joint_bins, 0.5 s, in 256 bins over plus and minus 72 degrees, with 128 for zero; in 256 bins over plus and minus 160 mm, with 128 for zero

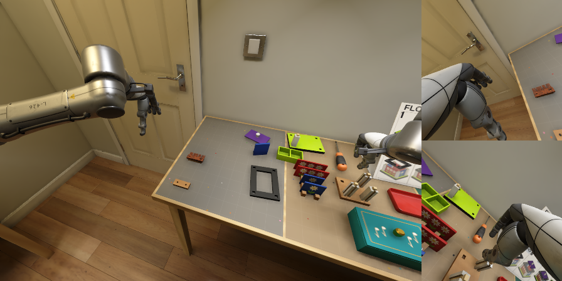R joints 73 98 -80 116 -128 55 -116, 566 -472 136, 10 -20 -98, 96 -22 15, 17, tips 15 28 134, 16 74 135, 7 47 80, -11 43 71. L joints 62 69 -47 131 60 -88 72, 603 240 239, 0 0 -100, -100 0 0, 104, tips 9 10 133, 25 -112 135, 7 -113 135, -11 -113 131. Torso joints 659. Camera 139 5 566, 75 5 -66, 7 -100 0

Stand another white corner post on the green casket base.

113 149 122 136 116 94 144 41 128 128 128 128 128 128 128 128 128 128 128 128 128 128 128 127 128 128 128 255 128 128 128 128 128 128 128 128 128 128 128 128 128
